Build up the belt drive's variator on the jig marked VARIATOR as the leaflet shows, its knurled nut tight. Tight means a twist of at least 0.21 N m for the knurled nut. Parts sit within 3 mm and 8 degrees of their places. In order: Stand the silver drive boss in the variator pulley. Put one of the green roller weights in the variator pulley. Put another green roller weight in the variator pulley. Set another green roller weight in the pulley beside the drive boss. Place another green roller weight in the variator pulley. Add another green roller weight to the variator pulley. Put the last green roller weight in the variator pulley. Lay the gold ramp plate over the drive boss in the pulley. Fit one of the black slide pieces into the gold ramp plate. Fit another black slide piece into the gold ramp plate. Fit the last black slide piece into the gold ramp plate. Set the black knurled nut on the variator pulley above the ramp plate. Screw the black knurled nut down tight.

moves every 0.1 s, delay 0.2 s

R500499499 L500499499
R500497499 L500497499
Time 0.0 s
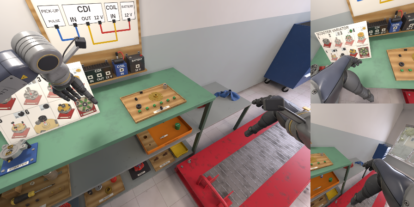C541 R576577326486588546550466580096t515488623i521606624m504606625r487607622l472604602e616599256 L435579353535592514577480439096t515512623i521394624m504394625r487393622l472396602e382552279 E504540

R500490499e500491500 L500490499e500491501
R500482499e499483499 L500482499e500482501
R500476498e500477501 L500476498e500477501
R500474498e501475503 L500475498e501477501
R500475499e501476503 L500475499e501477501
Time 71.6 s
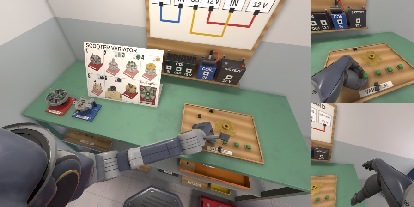C552 R621572274500587549569464563096t515488623i521606624m504606625r487607622l472604602e603609203 L566648318556582489480500402004t515468625i516442626m506456574r490460566l478461560e457629283 E518552

L497488499500499500500m500500497r500500497l501499497
L484481500500497502500t502486496m500500497r500500497
L469475501501495503500m500500497r500500497l500500498
L458476502501494504500m500500497r500500497l500500498
L452480502501493505500e486505478
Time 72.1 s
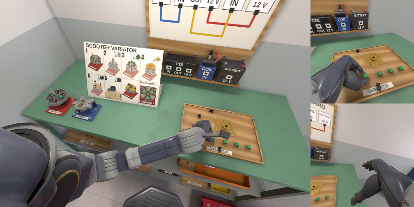C552 R621572274500587549569464563096t515488623i521606624m504606625r487607622l472604602e602609203 L561642318555583491484500401002t515467624i516443625m506456570r490460561l479460555e456629283 E518552

L450483503500493505500m500500497r500499497l500499498
L449485503500493505500
L449487504500493505500m500500497l500499498
L449488504500493505500
L449488505500494505500m500500497r500499499l500499499
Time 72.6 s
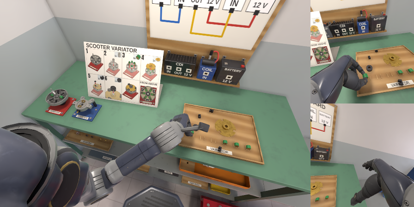C552 R621572274500587549569464563096t515488623i521606624m504606625r487607622l472604602e602609203 L535632320549587498497500400002t515467624i516443625m506456566r490459557l478459552e450633269 E518552

L449489506500494505500
L448490506500493506500
L448490506500493506500m500499499r499498499
L449490507499493505500
L449491508499493505500
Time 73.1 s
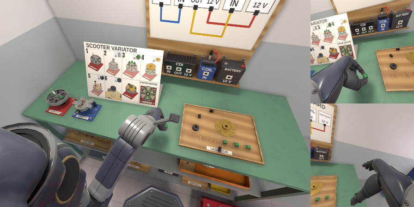C552 R621572274500587549569464563096t515488623i521606624m504606625r487607622l472604602e603609203 L507626323540592504509500400002t515467624i516443625m506455563r490458556l478458551e451633251 E518552

L449491508499493505500
L449491508499493505500
L449492510499493505500
L450493511499493505500
L450493511499493505500
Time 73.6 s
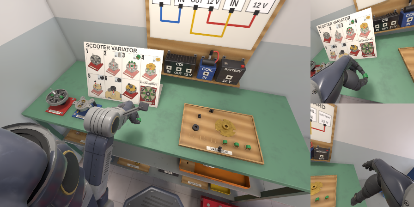C552 R621572274500587549569464563096t515488623i521606624m504606625r487607622l472604602e603609203 L478621328531595507523500403003t515467624i516443625m506455562r490457556l478458551e453633251 E518552

L450493511499493505500
L450493512499493504500
L450494513498493504500
L450494514498493505500e479496526
L451495514498493505500e477495523
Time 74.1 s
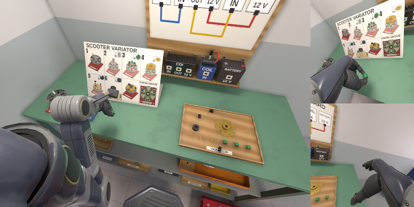C552 R621572274500587549569464563096t515488623i521606624m504606625r487607622l472604602e603609203 L451618335522597508535500406003t515467624i516443625m506455562r490457556l478458551e450633263 E518552

L451495515498493505500
L451496515498493505500
L451496516498493504500
L451497516498493504500
L452498517499493505500
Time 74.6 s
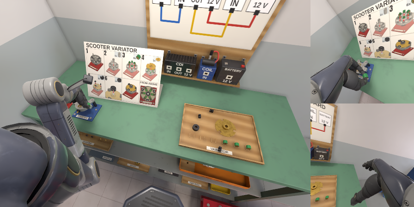C552 R621572274500587549569464563096t515488623i521606624m504606625r487607622l472604602e603609203 L423615343513599506547499412003t515467624i516443625m506455562r490457556l478458551e439630276 E518552

L452499518499493505500
L452500519498493504500
L452501519498493504500e479487512
L453502519498493505500
L454504519497493505500
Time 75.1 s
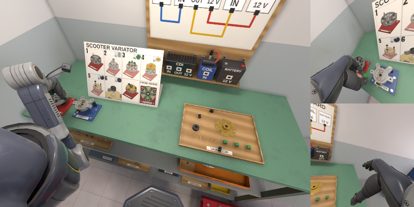C552 R621572274500587549569464563096t515488623i521606624m504606625r487607622l472604602e603609203 L396615354505600502559499419003t515467624i516443625m506455562r490457556l478458551e428624286 E518552

L454508520497493504500
L455511521498493504500t503485495i502512496
L459517519498493504500
L466522516498494504500
L479522510499496504500
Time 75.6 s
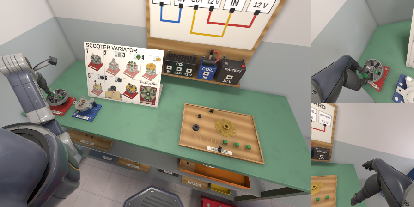C552 R621572274500587549569464563096t515488623i521606624m504606625r487607622l472604602e603609203 L370619365498600496569499427003t515466624i516442625m506454562r490457556l478458551e418615293 E518552

L492517504500497503500t501487496i502514495
L499510501
hold
hold
hold
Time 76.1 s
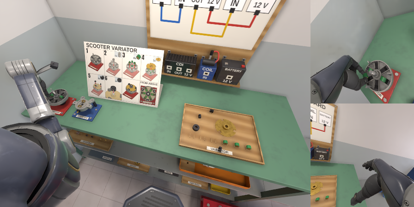C552 R621572274500587549569464563096t515488623i521606624m504606625r487607622l472604602e603609203 L362628369495600494573500432003t516466624i516442625m506455562r490457556l478458551e417614294 E518552

hold
hold
L501499498
hold
L501499499
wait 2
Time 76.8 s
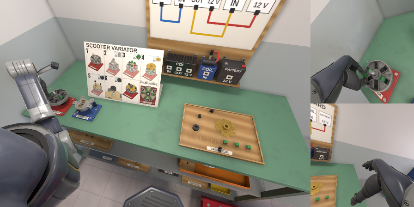C552 R621572274500587549569464563096t515488623i521606624m504606625r487607622l472604602e603609203 L362628368494600494573500432003t516466624i516442625m506455562r490457556l478458551e417614294 E518552

hold
L500502499
L500505498
L500508498
L500509499
L500510499
L500510499
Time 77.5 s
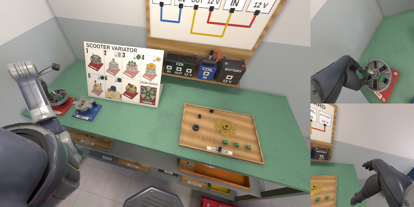C552 R621572274500587549569464563096t515488623i521606624m504606625r487607622l472604602e603609203 L362630368494600494573500432003t516466624i516442625m506455562r490457556l478458551e418615293 E518552

L500508499
L500504499
L501501499
hold
hold
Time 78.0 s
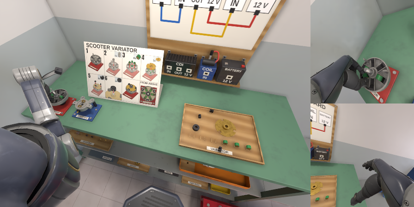C552 R621572274500587549569464563096t515488623i521606624m504606625r487607622l472604602e603609203 L362635368494600494573500432003t516466624i516442625m506455562r490457556l478458551e419616292 E518552

L500500499t500490497i502510496
L500501499t500497499i501504499
Lt500501500i500499500
Lt500502500i499498500
Lt500503500i499497500
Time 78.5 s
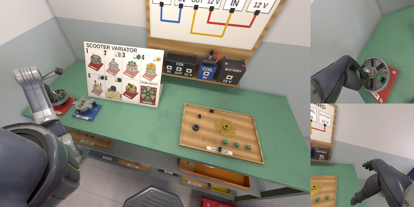C552 R621572274500587549569464563096t515488623i521606624m504606625r487607622l472604602e603609203 L362636368494600494573500432003t515466624i516442625m506454562r490457556l478458551e420617292 E518552

Lt500503500i499497500
hold
Lt500501500i500497500m500501505r500502504l501502503
L500498499t500501500i500497499m500502507r500501503l500501503
L500494499i500498500m500501508r500502507l501502505
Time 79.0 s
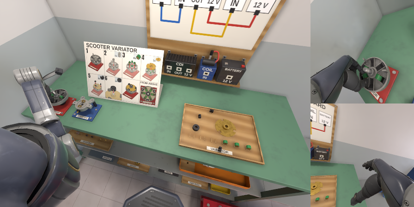C552 R621572274500587549569464563096t515488623i521606624m504606625r487607622l472604602e603609203 L362636368494600494573500432009t515470624i515438626m506455562r490457556l478458551e420617292 E518552

L501488499m500500504r500500504l500501503
L507476497501502499500m500499503r500500504e494495502
L516467495501504498500m500500502r500500502l500500502e494495501
L529469491502506497500m500500502r500500502
L541476488503507497500m500500502r500500502
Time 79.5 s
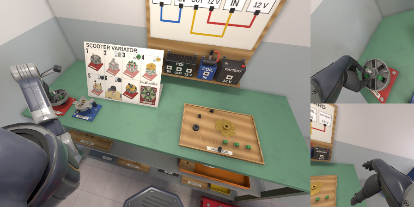C552 R621572274500587549569464563096t515488623i521606624m504606625r487607622l472604602e603609203 L364630368495600495572500431011t515471624i515434626m506456571r490459563l478461556e418615293 E518552

L548483486503507496500m500500502l501500502
L550489485503507496500r500501501
L551493485502507496500
L551495486502507495500
L551497486502507495500
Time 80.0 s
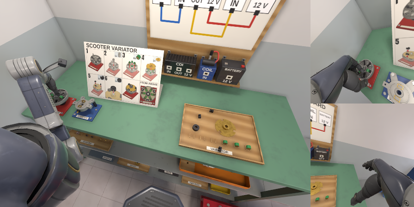C552 R621572274500587549569464563096t515488623i521606624m504606625r487607622l472604602e603609203 L386618362500600501563501422011t515471624i515435626m506456574r490459566l479461559e424620290 E518552

L551498486502507495500
L551499486502507495500e515510488
L551500486502507495500e514509487
L551501486502507495500
L551502486502507495500
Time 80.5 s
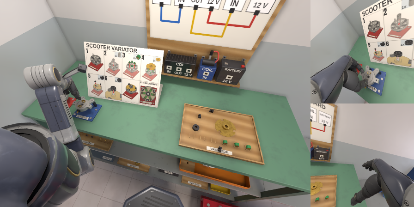C552 R621572274500587549569464563096t515488623i521606624m504606625r487607622l472604602e603609203 L415616355508600505552501415010t515471624i515435626m506456574r490460566l479461560e433626284 E518552

L551503486502507495500
L551503486501507495500
L550503486501507495500
L550503486502507495500
L549504486502507495500
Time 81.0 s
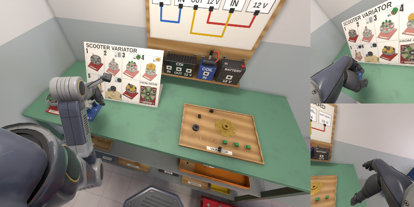C552 R621572274500587549569464563096t515488623i521606624m504606625r487607622l472604602e603609203 L444617348517598508541500409010t515471624i515435626m506456574r490460566l479461560e443631276 E518552

L549504486501507495500
L550505487501507495500
L550505487501507495500
L549506487501507495500
L549506487501507495500
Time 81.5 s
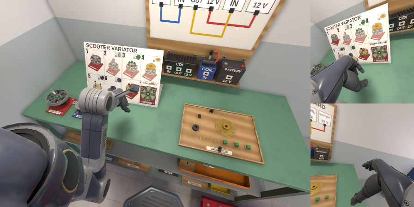C552 R621572274500587549569464563096t515488623i521606624m504606625r487607622l472604602e603609203 L472619341526596508528500404010t515471624i515435626m506456574r490460566l479461560e449633268 E518552

L549506487501507495500
L549507487501507495500
L549507486501507494500
L549507486501507494500e499499509
L549508487500507495500e500499515
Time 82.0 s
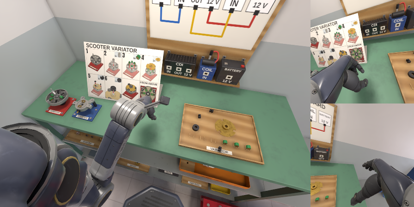C552 R621573274500587549569464563096t515488623i521606624m504606625r487607622l472604602e603609203 L501623334536593505515500401010t515471624i515435626m506456574r490460566l479461560e450633266 E518552

L548508488500507495500e503498517
L549508487500507494500
L549508487500507494500
L549509487500507495500
L548510488500507495500
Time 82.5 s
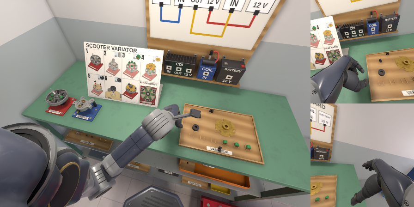C552 R621572274500587549569464563096t515488623i521606624m504606625r487607622l472604602e603609203 L530628326545589500502499400010t515471624i515435626m506456574r490460566l479461560e452632274 E518552

L548511488500507494500
L548511488500507494500
L546513489500506495500
L541514491499506495500e516492517
L529512494499505496500
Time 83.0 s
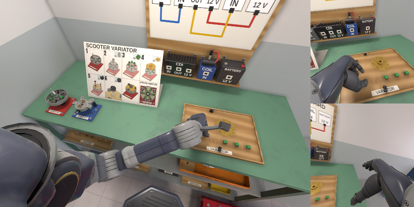C552 R621572274500587549569464563096t515488623i521606624m504606625r487607622l472604602e602609203 L558634319552585493488500401010t515471624i515435626m506456574r490460566l479461560e459629285 E518552

L517509497500503497500
L507504498
hold
hold
hold
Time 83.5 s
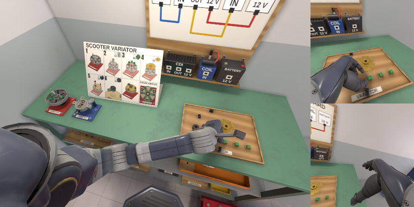C552 R621572274500587549569464563096t515488623i521606624m504606625r487607622l472604602e602609203 L573640315556582489481500402010t515471624i515435626m506456574r490460566l479461560e465626289 E518552

hold
hold
L498499500
L497499500
hold
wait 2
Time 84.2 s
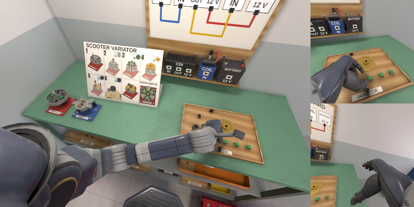C552 R621572274500587549569464563096t515488623i521606624m504606625r487607622l472604602e602609203 L572640316556582489481500402010t515471624i515435626m506456574r490460566l479461560e464626289 E518552

L504505499
L508512498
L510515497
L510515497
L507511498
L504507499
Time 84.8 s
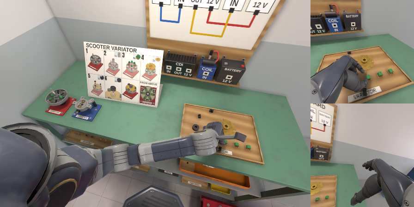C552 R621572274500587549569464563096t515488623i521606624m504606625r487607622l472604602e602609203 L575644315556582489481500402010t515471624i515435626m506456574r490460566l479461560e466626289 E518552

hold
L500500499
hold
hold
L498500499t500497501i500505500
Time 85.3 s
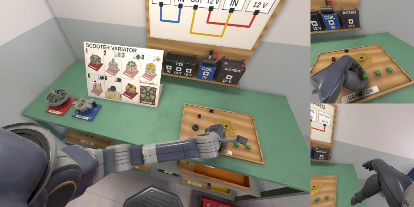C552 R621572274500587549569464563096t515488623i521606624m504606625r487607622l472604602e602609203 L578648315556582489481500402010t515471624i515435626m506456574r490460566l479461560e467626289 E518552

Li500506500
L499500500t500496500i501507500
Lt500494500i501507500
Lt500494500i501507500
Lt500496499i500505498
L499499499t501491496i502510495m500500498r500500498l500500498
